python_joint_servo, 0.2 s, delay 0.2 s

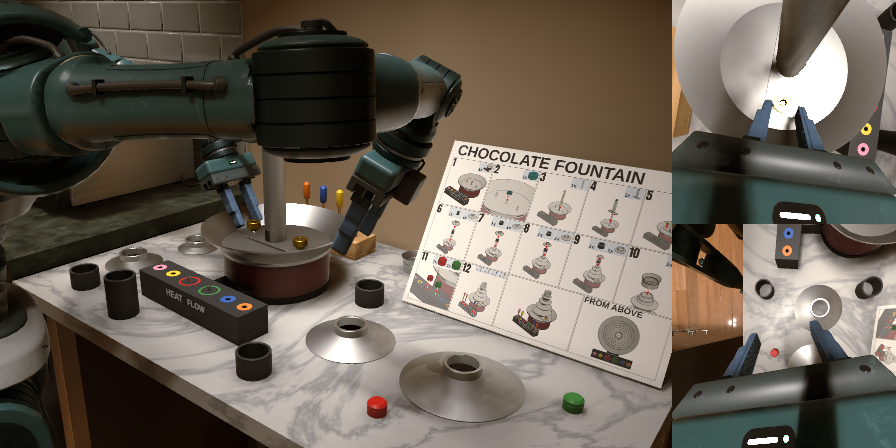R joints 103 66 -107 101 -61 83 -88, 405 -276 212, -21 36 -91, 87 49 -1, 70. L joints 93 50 -115 104 -73 39 -38, 464 136 109, 11 -53 -84, -98 -20 0, 33. Torso joints 504. Base. Camera -63 -882 487, 55 77 -32, 81 -58 1
right.servo_j([1.804, 1.154, -1.862, 1.771, -1.057, 1.454, -1.531])
right.gripper.move(0.070)
left.servo_j([1.616, 0.880, -2.004, 1.812, -1.275, 0.683, -0.662])
left.gripper.move(0.033)
torso.move(0.504)
base.move(0.000, 0.000, 0.000)

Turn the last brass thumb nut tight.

right.servo_j([1.804, 1.153, -1.862, 1.771, -1.058, 1.454, -1.528])
left.servo_j([1.597, 0.815, -1.977, 1.753, -1.262, 0.693, -0.655])
left.gripper.move(0.032)
